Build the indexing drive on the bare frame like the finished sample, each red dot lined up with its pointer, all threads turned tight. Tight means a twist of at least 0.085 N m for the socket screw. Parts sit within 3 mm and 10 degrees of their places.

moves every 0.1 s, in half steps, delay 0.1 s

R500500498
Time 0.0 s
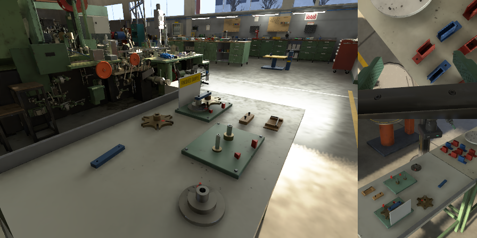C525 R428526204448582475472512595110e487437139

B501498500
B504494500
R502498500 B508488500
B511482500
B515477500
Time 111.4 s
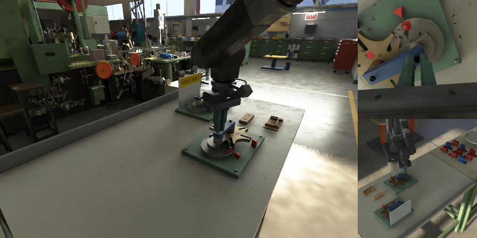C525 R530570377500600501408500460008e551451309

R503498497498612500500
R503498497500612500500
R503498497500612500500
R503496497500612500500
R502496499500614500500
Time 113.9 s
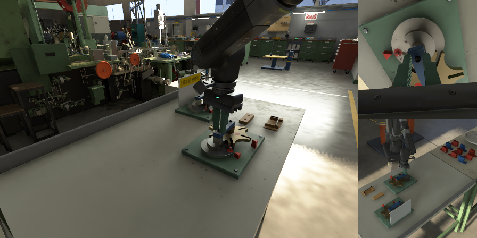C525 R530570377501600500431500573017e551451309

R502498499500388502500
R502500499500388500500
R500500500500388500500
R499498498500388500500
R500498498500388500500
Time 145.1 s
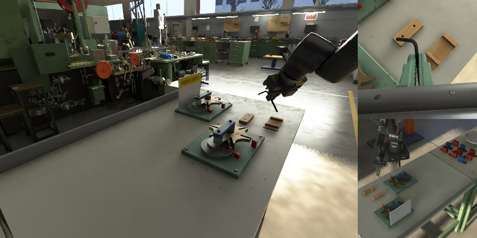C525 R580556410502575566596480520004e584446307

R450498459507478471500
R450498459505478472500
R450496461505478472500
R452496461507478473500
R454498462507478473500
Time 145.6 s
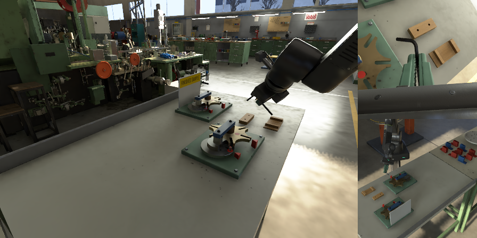C525 R568555400507570571583457534004e578444303

R454498462507478473500
R451496463507478471500
R453496464507478471500
R453496464507478473500
R455498464509478473500
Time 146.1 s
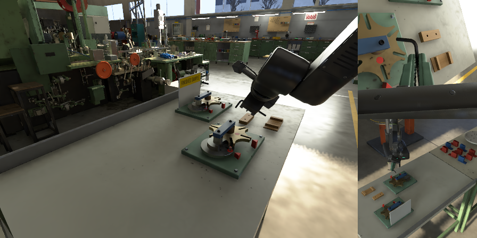C525 R556555391510563577560434546004e572442299

R455498464509478473500
R455498464507478473500
R455496464507478473500
R460502470507480473500
R469510476507484473500
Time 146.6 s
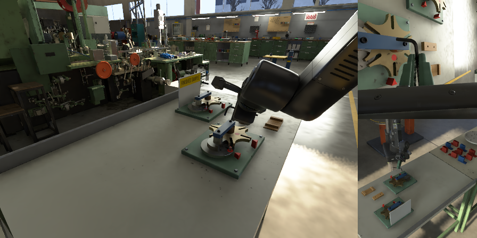C525 R543554381508555583531419550004e565442297

R479516485504488476500
R488520489503490480500
R496518493501494486500
R499512498500496490500
R500506500
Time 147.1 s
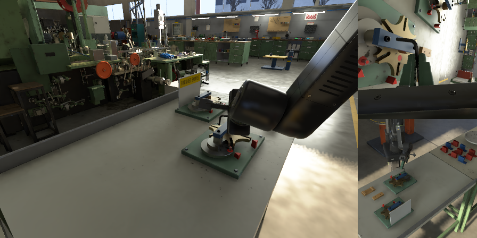C525 R538558377510550586508413549004e558445301

hold
R502500499
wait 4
R502500499
hold
hold
hold
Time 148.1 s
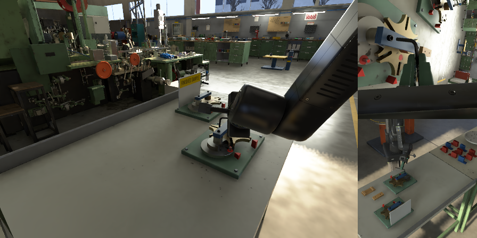C525 R538559377510550586506413550004e558446303

R500504500
R500510500
R500514500
R500512498
R500508498
R500506498
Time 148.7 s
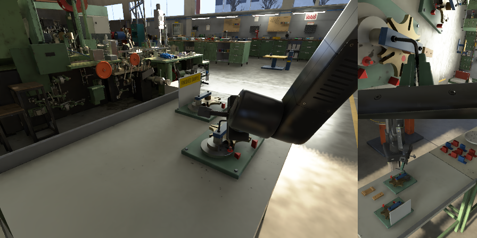C525 R538562378510550586506413550004e557448305

hold
hold
R501504494499516498500
R500506490499532498500
R499504485499538498500
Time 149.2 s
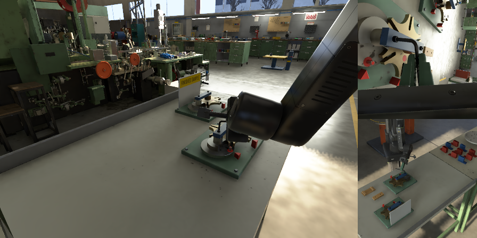C525 R538562377513550586509413549004e554448306

R499506487498536500500
R499506487498536500500
R497506487498538500500
R497506487498538501500
R497504489498536501500
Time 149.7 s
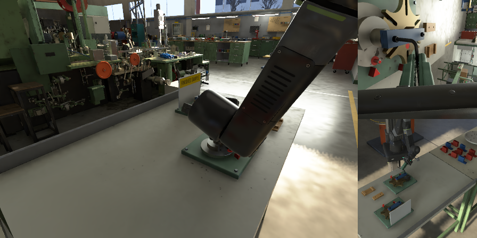C525 R538562374543549576524413543004e540452302

R495504488498536500500
R495504488498534500500
R496504491498522501500
hold
hold
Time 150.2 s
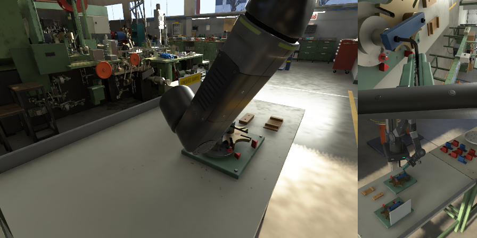C525 R537563372563549559536413534004e531456302

R497502495498514500500
R496504493498530500500
R494504490500536500500
R492504490500534502500
R492504492500536502500
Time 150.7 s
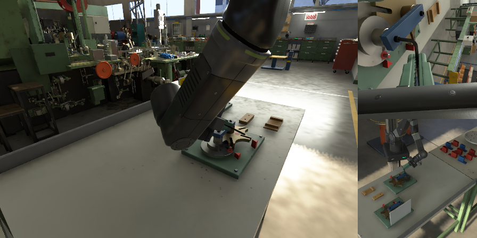C525 R535563371575549545542413525004e526461305

R492504492500538502500
R492504492500538502500
R490504491499534504500
R493504494499522504500
hold
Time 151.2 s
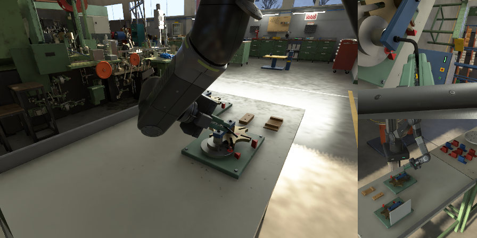C525 R533563369585549520548413512004e522467310

hold
R493504496501518502500
R489504493501534502500
R487504495501540502500
R487504495501538502500
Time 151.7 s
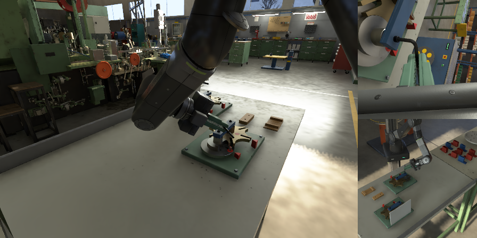C525 R533563369587549509549413506004e521469312

R491504496501524502500
hold
hold
R500502498501496502500
R502500499500488500500
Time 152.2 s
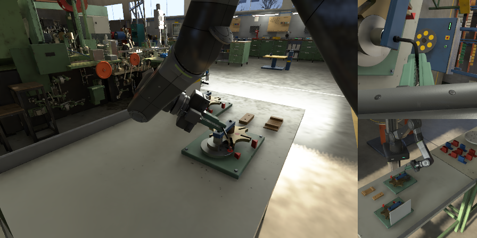C525 R531563369587549495549413499004e520473316

R504500499500484500500
R504500499500484502500
R504498499
R502496499
R500490498
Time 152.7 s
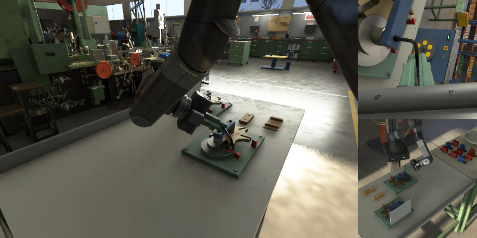C525 R532563369587549504549413504004e520470314

R500486498
R502482500500498500500
R505482503500494500500
R512486509500486500500
R519492517500476500500
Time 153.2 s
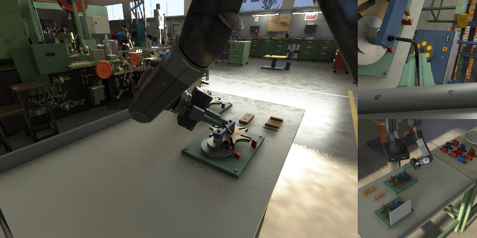C525 R532560369587549506549413506004e522468312

R523496524500468500500
R526496527500462500500
R526498529500460500500
R526498529500460500500
R524498528500462500500
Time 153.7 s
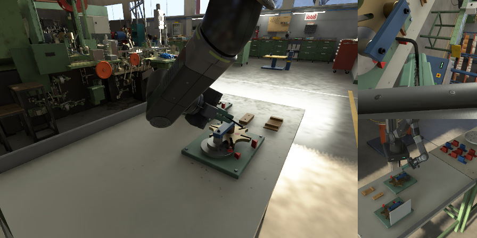C525 R538559376582549531545413520004e527462309

R524496527500462502500
R524496528500460502500
R524498527500460500500
R522498526500462500500
R522496526500462502500
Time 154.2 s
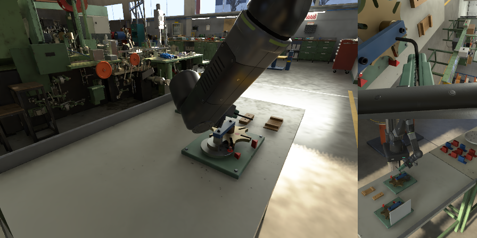C525 R544558384565549557535413535004e537456308

R522498526500460502500
R521498526501460502500
R519498523502462500500
R520496521500466500500
R517498516500472502500
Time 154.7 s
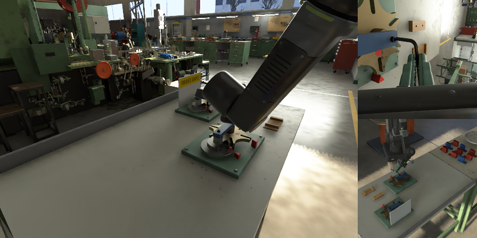C525 R550558391539549578519413546004e554450309

R511500513500476502500
R507506506500486500500
R503508503500494500500
hold
hold
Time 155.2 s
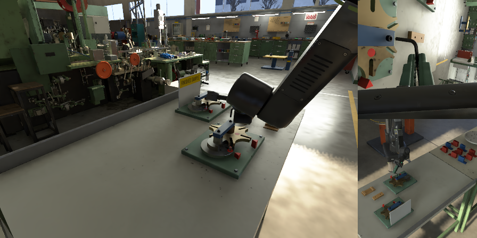C525 R552559394527550582513413548004e560450310

hold
R502504499
R504510499
R504514499
R502512499
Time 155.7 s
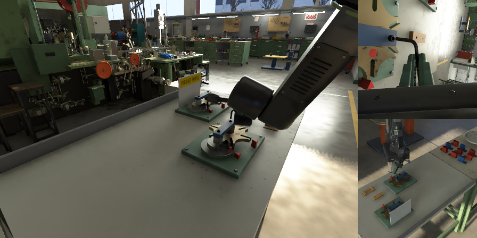C525 R552561394527550582513413548004e560451313

R500508498
R500506498
hold
R500504498
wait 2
R501504494498516500500
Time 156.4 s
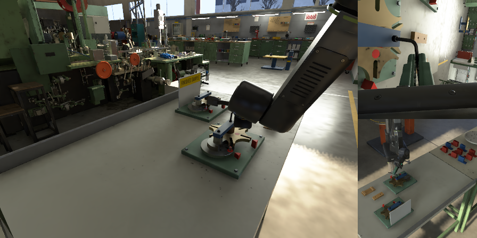C525 R552562394526549583513413548004e559451314

R500504490498530500500
R499504487499538498500
R497504487499538498500
R497506487498538500500
R497506487500536502500
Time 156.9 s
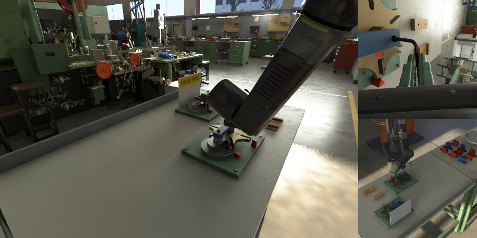C525 R552562392547549573524413543004e549454313

R495506486498536500500
R495504488498536500500
R495504488498538501500
R494506490498534501500
R496504493498522500500
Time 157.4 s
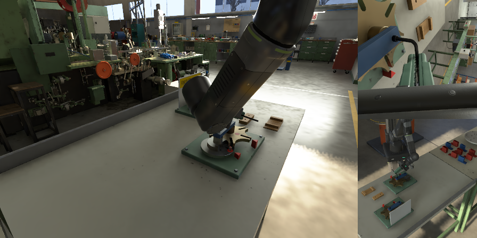C525 R551563389569549553538413532004e538459314

hold
hold
R497502495500514502500
R494502492500530502500
R492502492500536500500
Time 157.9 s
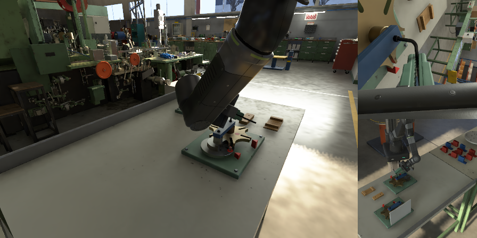C525 R550563388575550543542413527004e535462316

R492502492500536500500
R492504492500536502500
R491504494500536502500
R491504494500536502500
R491504494500534502500
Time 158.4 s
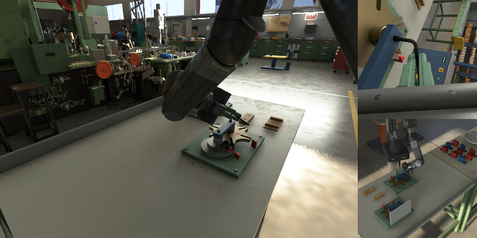C525 R547563387586549513548413510004e529472323

R493504496500522502500
R497504497
hold
hold
R495504497501518502500
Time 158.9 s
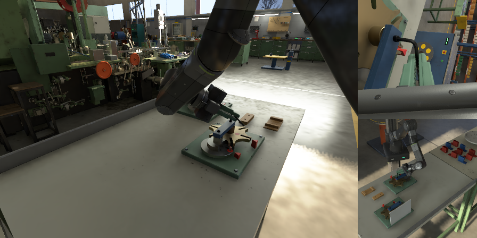C525 R546563386587549503549413505004e528474325

R491504496501534502500
R488504497500540502500
R488504497501536502500
R492504498501524502500
hold
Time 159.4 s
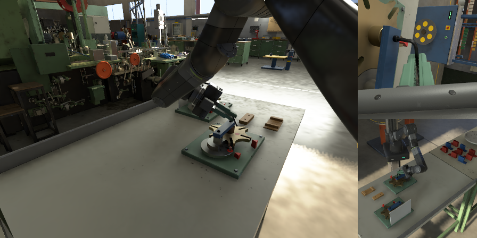C525 R544563386585549479548413492004e527481332

hold
R500502498502496500500
R503500497500488500500
R505500497500484502500
R505498497498484501500
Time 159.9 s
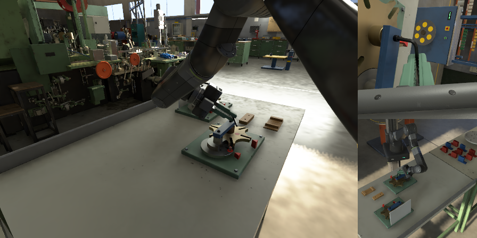C525 R544563386586548483548413494004e527481331

hold
R502496499
R500490498
R500486498
R500480498
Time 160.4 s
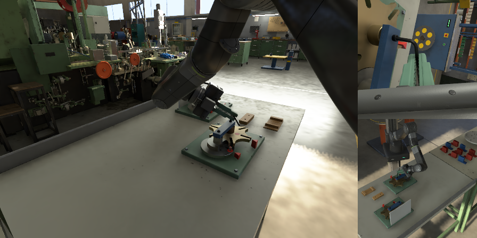C525 R545562386586549487549413498004e527478329

R502476499
R502482499
hold
hold
hold
R500494498504498501500
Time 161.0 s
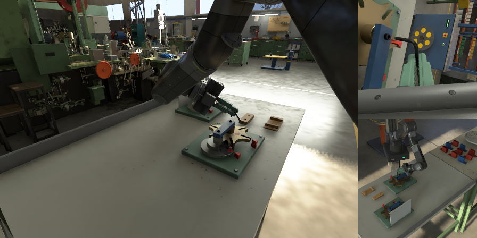C525 R545558386586549487549413498004e528476328

R502490500508494502500
R501484502514490503500
R503480505520488503500
R512480511528486505500
R522486518531484508500
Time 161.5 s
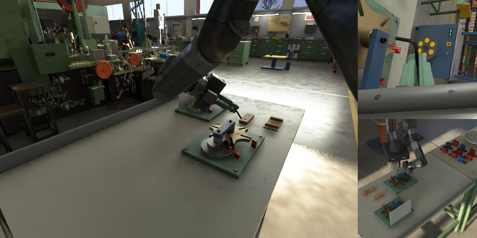C525 R546555388586552503552415489004e531469322

R535492525531484510500
R542498531530486511500
R543500533532486514500
R541500533531486516500
R542500531529486517500
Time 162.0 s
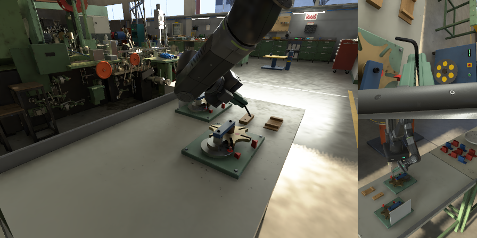C525 R556554396577556529563427473004e541461318

R544502531528488521500
R544502531527490523500
R544500531525490525500
R542502531522492528500
R542500529522494530500
